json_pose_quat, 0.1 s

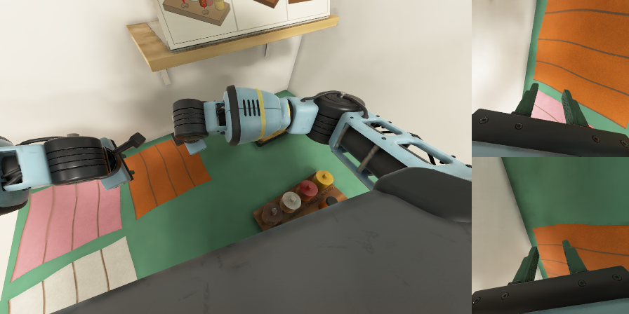R 577 11 89, 55 13 -83, -80 -19 -56, 43. L 539 203 91, 56 12 -82, -80 -19 -57, 43. Base. Head -19 54. Camera 196 -23 481, 55 -19 -81, -32 -95 0
{"right": {"position": [0.577, 0.011, 0.089], "rotation": [0.231, -0.748, 0.595, -0.183], "gripper": 0.043}, "left": {"position": [0.539, 0.203, 0.091], "rotation": [0.231, -0.747, 0.595, -0.189], "gripper": 0.043}, "base": [0.000, 0.000, 0.000], "head": [-0.330, 0.948]}

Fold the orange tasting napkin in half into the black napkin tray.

{"right": {"position": [0.571, 0.022, 0.088], "rotation": [0.225, -0.750, 0.597, -0.176]}, "left": {"position": [0.536, 0.216, 0.090], "rotation": [0.225, -0.751, 0.593, -0.181]}}
